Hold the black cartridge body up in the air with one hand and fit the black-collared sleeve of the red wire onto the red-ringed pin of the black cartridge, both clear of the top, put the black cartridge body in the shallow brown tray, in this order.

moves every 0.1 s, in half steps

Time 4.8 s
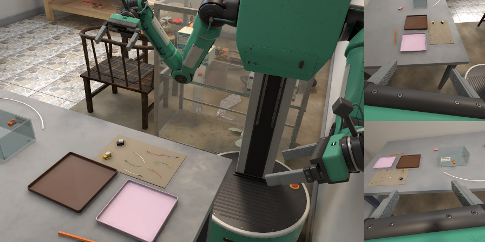C534 R445605522470540413405494530110e512659592 L554606372424556533551518584110e622625427

R502498501 L502498501
R504500493503494502500 L494500510e503502499
R509502482506484506500 L481504524500500496500e506506501
R510504468508476510500 L465508538500498493500e513510501
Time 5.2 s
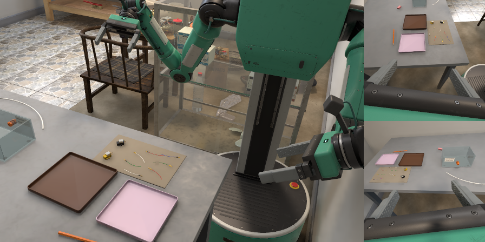C534 R446605519476542412403490522110e510658593 L550607375426558533551517584110e623626427

R511506455512472512500 L450512552501498491500e520510498
R513506447513470510500 L443514559502498489500e523504493
R514508446513468510500 L440516560502498489500e507502497
R515510448513468513500 L440516560502498489500e482504510
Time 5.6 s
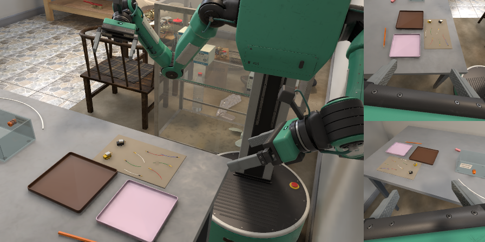C534 R449608507493549413402481497110e499654593 L537611388431564533551512585110e626627427

R514510450513468513500 L439516561502498489500
R513508452512468512500 L442516561500498488500
R514510450512468512500 L443520559499498490500
R514510450512468512500 L450516552500498493500
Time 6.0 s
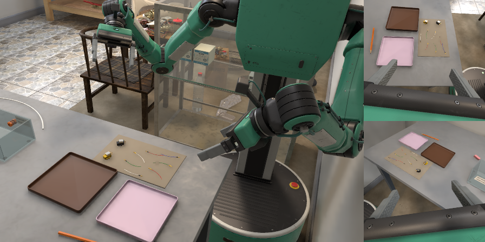C534 R451611496509558419408473471110e487648592 L523616401436570532550507586110e619629431

R514510450512468512500 L463510538501498494500
R512512449513468513500 L479506523500498496500
R511512451513468513500 L494502510
R512514453513470510500
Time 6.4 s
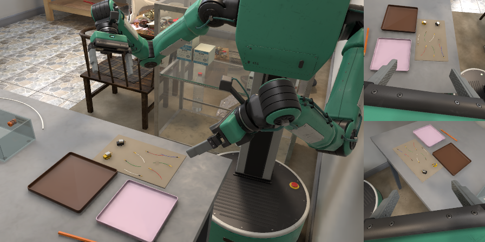C534 R453614484522567429421470446110e473639588 L519617405437571531549505587110e615629434

R512514453513470510500
R512514453512468512500
R512516453512468512500
R510516452512468512500
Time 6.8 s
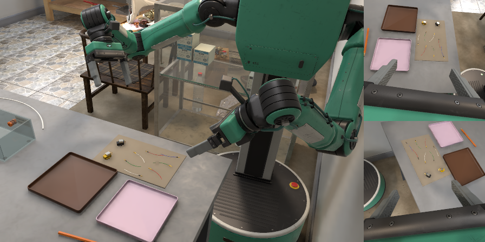C534 R456619473532576443439471426110e460628582 L519617405437571531549506587110e615629434

R509516454512468512460
R511518455512468512460
R511520455512470512460
R509520459512472512460
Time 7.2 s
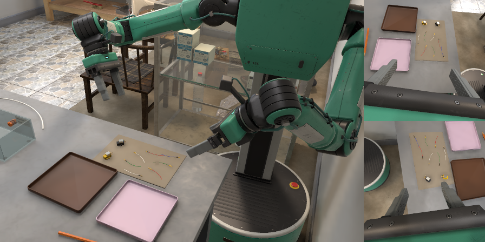C534 R457624463537584460462475411059e447611573 L519617405437571531549506587110e615630434

R507520465510474511463
R507520469508474510500
R507524465508472510500e492522425
R507528462510470511500e503552406
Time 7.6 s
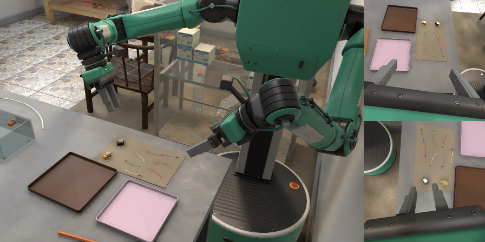C534 R458630455537589475483480403032e442605561 L519617405437571531550506587110e615630434

R508534460512468512500
R507536465513468513500
R508540472513468513500
R505542480512470512500e502502443
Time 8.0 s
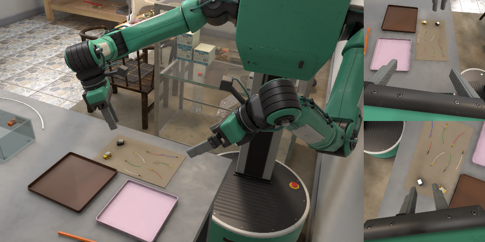C534 R459639448533594493509490401032e444613542 L519617405437571531549506587110e615630434

R503540488510472511500e497486458
R500534496510474511500e500492465
R502528501508476510500e501494472
R502518501506482509500e496488479
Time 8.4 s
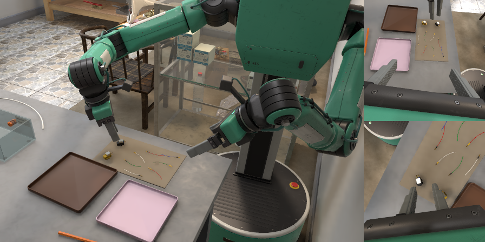C534 R458647447526596506529499404032e443610535 L519617405437571531550506587110e615630434

R501506503504490505500e497490486
R501500503
hold
hold
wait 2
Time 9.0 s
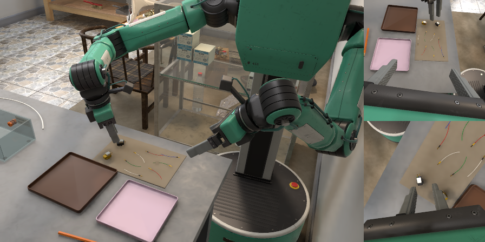C534 R458648447525597508531500405032e443609534 L519617405437571531550506587110e615630434

R503494502 L505496503
R505494503
hold
hold
hold
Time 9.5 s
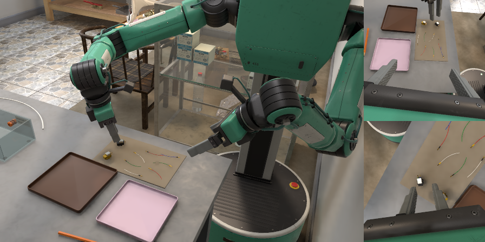C534 R458647447525597508531500405032e443609534 L519617405437571531550506587110e615630434

R499514509
R500530516500502500500
R501534514
R504528509
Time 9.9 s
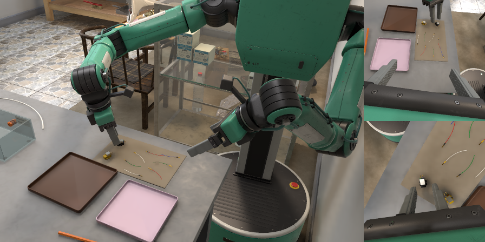C534 R458653449525596508530500405032e443610537 L519617405437571531550506587110e615630434

R504520505
R503512502499502502500
R504506500
hold
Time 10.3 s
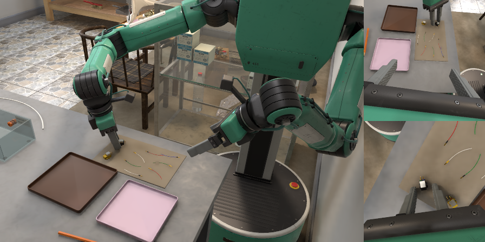C534 R458656450525597507530500404032e443610538 L519617405437571531550506587110e615630434

hold
R502498501500500500468
hold
hold
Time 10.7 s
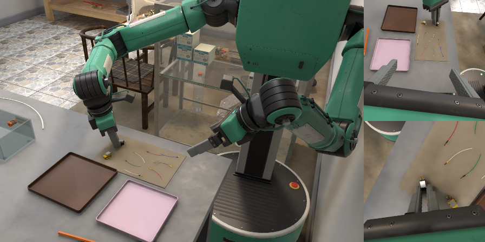C534 R458656450525597507529500404010e443610538 L519617405437571531550506587110e615630434

hold
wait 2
R503484502501500498500 L488500516499500497460e501490494
R504468500504502498500 L471504532499500495460e498484492
R506450494509508494500 L455510547497500493460e480488502
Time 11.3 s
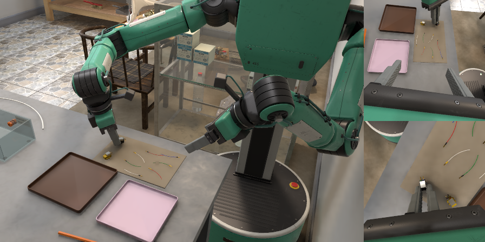C534 R458653450526596509529501404010e443610537 L516617408439573531550505587083e615628433

R514438485513512487500e496478460 L442516561497500493460
R521430469516514482500e494460440 L436518567498498492460e464488513
R526426453518514483500e499454425 L438522568498498492469e468482506
R533434438518514483500e506456413 L441528562497500493500e463488515
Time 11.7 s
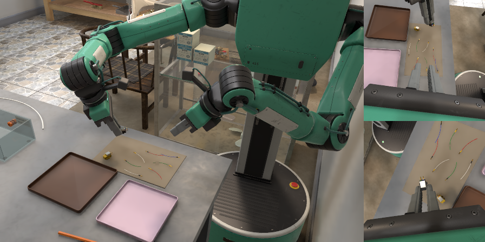C534 R462639443539591516519509402010e442602525 L502622422443577529549503587013e608626435

R536444429518516483500e513456410 L441532562497500493500e456492527
R538454425518516483500e519456406 L442538561498498492500e456494530
R541462422516516482500e528458404 L447548557498498492500e467486515
R541470417516516482500e538466403 L453560551497500493500e473490514
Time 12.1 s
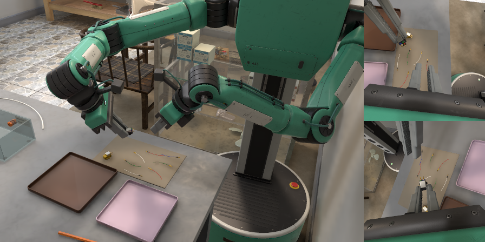C534 R470629426554581523510521403010e446592505 L488632436449581528549502587013e599624440

R541474417518516483500e547474404 L461568542497500493500e473500526
R535482435516514486500e546488420 L475568529497498493500e480504521
R525488455512512488500 L487558518497498493500e493496503
R515494479 L497546510499500495500e498494496
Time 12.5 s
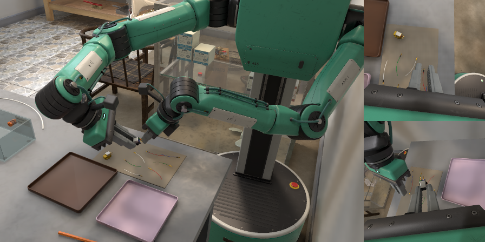C534 R477625411566571526502532405010e455589488 L481647442453585526549501587013e596624443

R508496495501502498500 L502532501498500496500
L503516502
R502498504
hold
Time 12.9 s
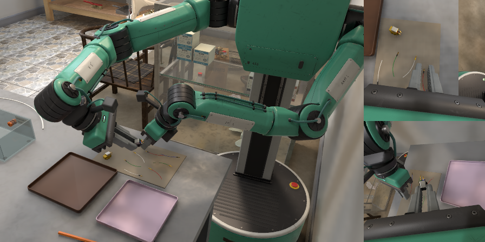C534 R477625410566570526502533405010e456589488 L481651443455586525549501587013e596625444

L503498499
R502498501
L502502501
L503504502501498498500
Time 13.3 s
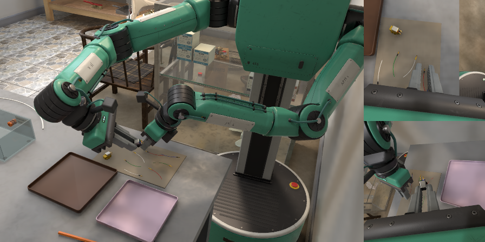C534 R477625410566570526502533405010e456589487 L481652442455586525549500587013e596625444

L503506502
L503506502
L503506502
L503506502500498500500
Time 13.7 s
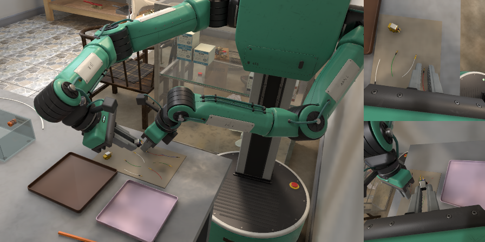C534 R477625410566570526502533405010e456589487 L481654443455586525548500588013e596625444

L502508501
L502506501
L503504502
L503502502
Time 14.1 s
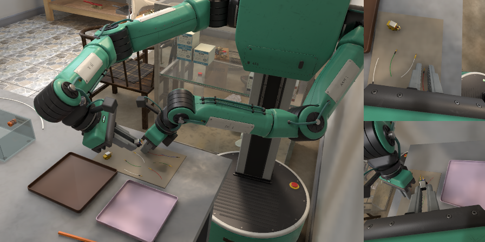C534 R477625410566570526502533405010e456589487 L481656443455586525547500588013e596626445

L502502501
L502502501
L503502502
L503502502
L502498501
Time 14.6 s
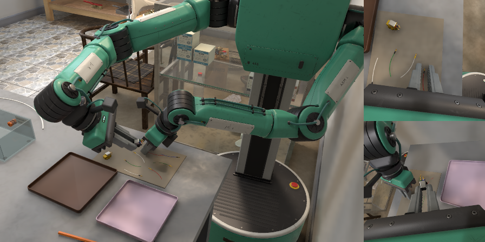C534 R477625410566570526502533405010e456589487 L481656443455586524547500588013e596627445

hold
hold
L503498502
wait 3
L503496502
L503498502
hold
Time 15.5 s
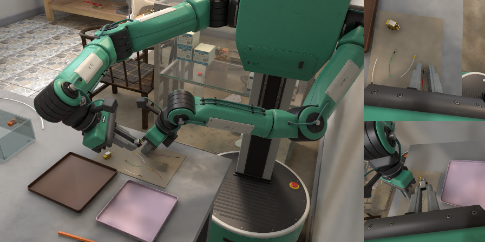C534 R477625410566570526502533405010e456589487 L481656443455586525547500588013e596627445

L503498502500498500487
hold
hold
hold
hold
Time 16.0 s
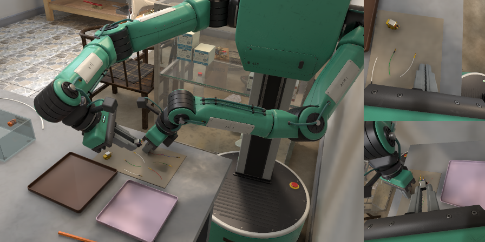C534 R477625410566570526502533405010e456589487 L482656443455586524546500589001e597627445

hold
hold
L502492501
L502486501497500501500
L504478498490500501500
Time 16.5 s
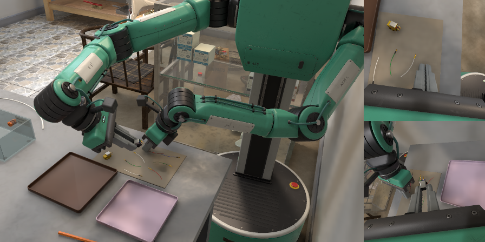C534 R477625410566570526502533405010e456589487 L482654443455586523546501589001e597627445

L509472494478500501500
R506498506 L513464489471500501500
R508500510 L517460487467500501500
R509500512 L519458484465500500500
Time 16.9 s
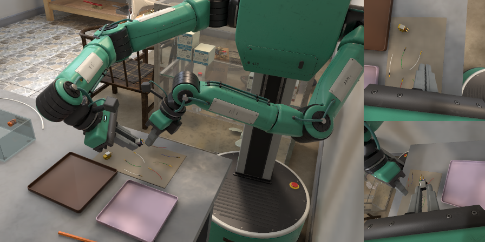C534 R478625411566570526502533405010e455589489 L484647440454589502546522586001e599624441

R512502514 L523460481465500500500
R515504518 L524462480465500500500
R518504520 L524464480465500500500e515474472
R520502521 L527464479465500500500
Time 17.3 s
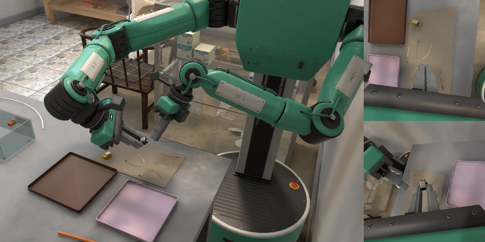C534 R481627415566570525502533405010e453591493 L489639435454586478546544577001e602619435

R523502521 L529464480467500501500
R523500521 L530464478467500501500
R524498519 L531464477465500500500
R526496516 L531466477465500500500
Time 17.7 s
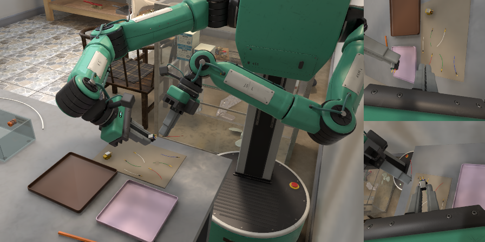C534 R486627419566570526502533405010e450592497 L495631430454577457546563563001e606615429

R527496514 L531464477465500500500e517472475
R527494509 L531466477465500500500
R526492507 L529466475465500500500e517490487
R525492506 L530466474465498500500e518506494
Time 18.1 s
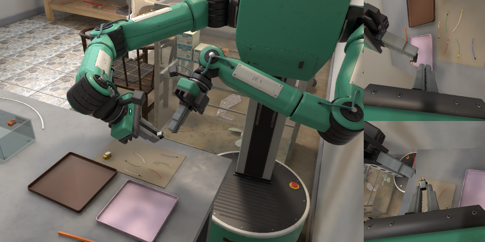C534 R491626420566570526502533406010e449593498 L502624424454563438546577544001e610611425

R521492504 L527468474467498501500
R515492502 L511480481471500501500
R510492499 L496490488474500501500
hold
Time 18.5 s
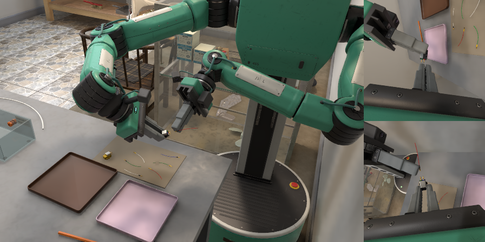C534 R494625420566570526502533406010e450592498 L503620421454548426546585527001e612609424

R503498502 L499498502496500500500
hold
hold
L497498501
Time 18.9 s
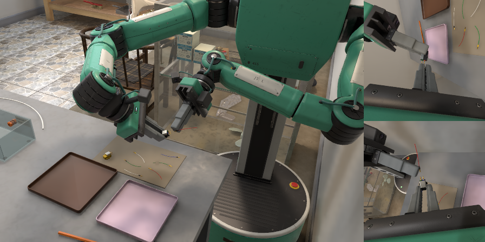C534 R494625420566570526502533406010e450593498 L503620421454548425546585526001e612609424

L493500503
L493500503
L496500502
hold
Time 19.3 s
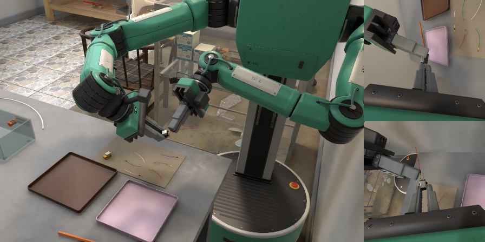C534 R494625420566570526502533406010e450593498 L501621421454548425546585526001e610609424

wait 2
L502498504
L501498505
hold
L501498503
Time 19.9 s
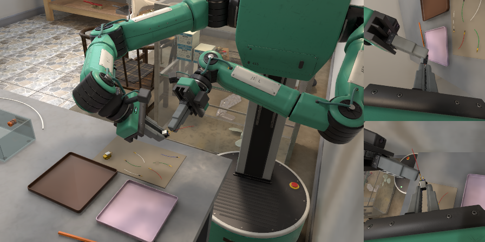C534 R494625420566570526502533406010e450593498 L501621421454548425546585526001e610609425

hold
L502498501
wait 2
L502498501
hold
L500498500
L499500502
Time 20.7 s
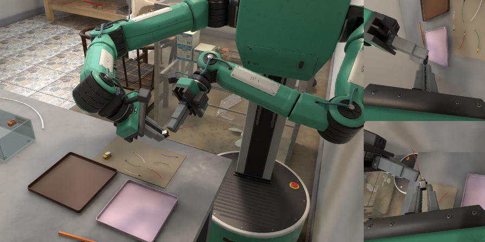C534 R494625420566570526502533406010e450593498 L500621421454548425546585526001e610609425

L499500502
L497500501
L497500501
L496502502
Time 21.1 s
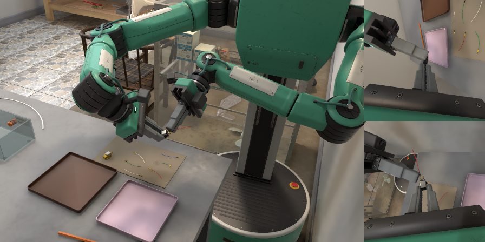C534 R493625420566570526502533406010e450592498 L500621421454548425546585526001e609610425

L496502502
L496502502
L496500502
L496500502e496494500
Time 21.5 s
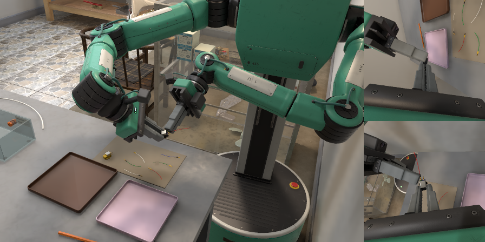C534 R493625420566570526502533406010e450592498 L499622421454548425546585526001e608610426

hold
hold
hold
L502498501
L503498502
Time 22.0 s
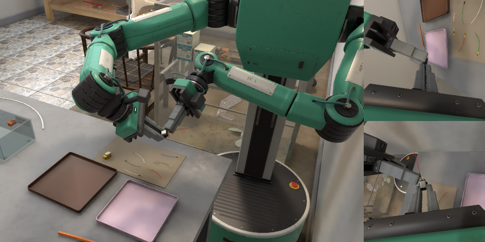C534 R493625420566570526502533406010e450592498 L499622421454548425546585526001e608609426

L504498500
L506496501
hold
R502498501500502500500
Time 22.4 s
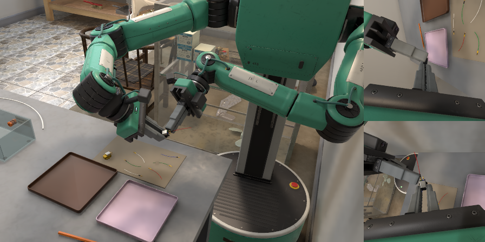C534 R494625420567570526502533406010e450593498 L499622421454548425546585526001e609609425

R502498501
hold
L503498502499500502515
hold
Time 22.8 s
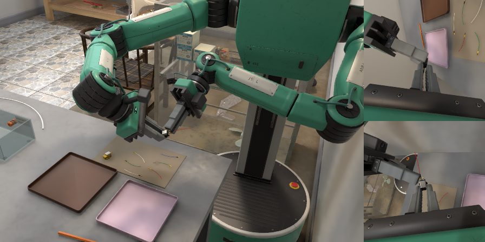C534 R494625420567570525501533406010e449593498 L499622421453547425545585526015e609609425

hold
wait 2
L507494504
L511490509503500499500
L514488516507502497500
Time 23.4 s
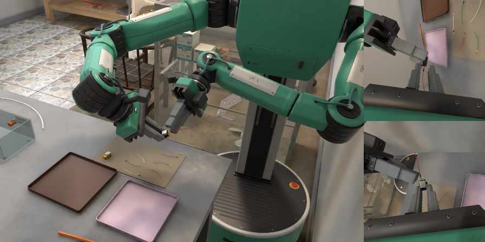C534 R494625420567570525501533406010e449593498 L500621422454548426546585527016e609609425

R502498501 L517486522512504496500
R492498498500508504500 L523484528520508494500e511496493
R481500493499516509500 L525482532526512492529
R466502491499522513500 L525480536527512491500
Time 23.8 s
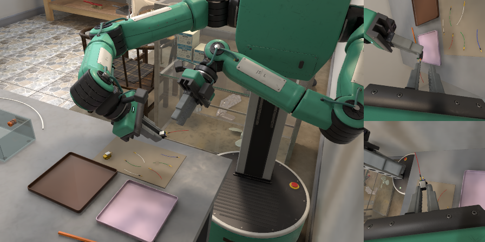C534 R491625419566572521495533406010e449592500 L504618428452560436551578535028e611609424

R454506491498526515500 L524480538528510489500
R441506492500528516500 L522478537528512489500
R429508494499530518500 L520478536528512489500e498496499
R426510495499532518500 L519478537527510491500e496496500
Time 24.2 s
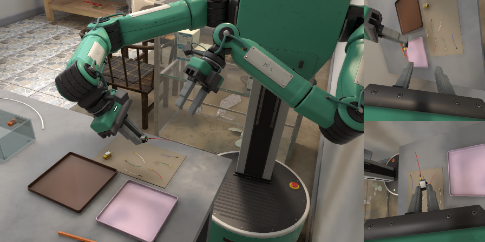C534 R478627417560580507471530409010e445589506 L509614436453576455561565546045e611609424

R425512496500532519500 L518476539527510491500
R426514499500532519500 L515480533526510492500
R426516499499532518500 L510486522520508494500
R426520499497532520500 L506492513512504496500
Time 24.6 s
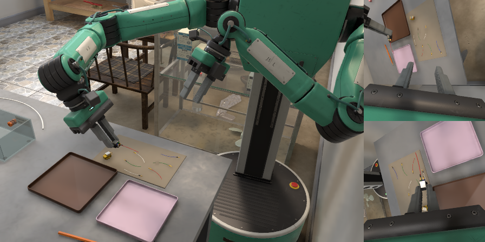C534 R461631417548587494446524420010e442588512 L512610442455585474568552552045e610609425

R427524500499532521500
R429530501500532519500
R433536502499532518500
R438544502499532518500e495498516
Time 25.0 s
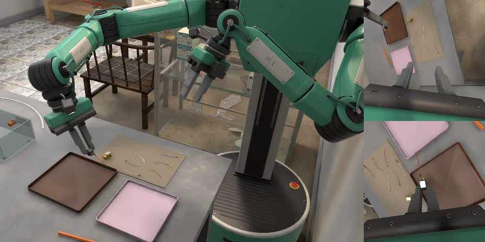C534 R444638417533593483425515436010e441588517 L512609443456586476569550552045e609609425

R445548502499532518500e497500510
R462546500499528518500e499510509
R477546503500526516500
R488534500499524513500
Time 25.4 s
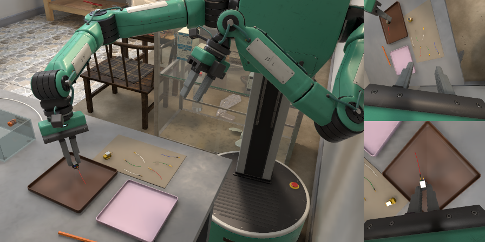C534 R435649417517596478411505454010e440589521 L512609443456586476569550552045e609610425

R495524501500518512500
R499512502500510507500
R502500501
hold
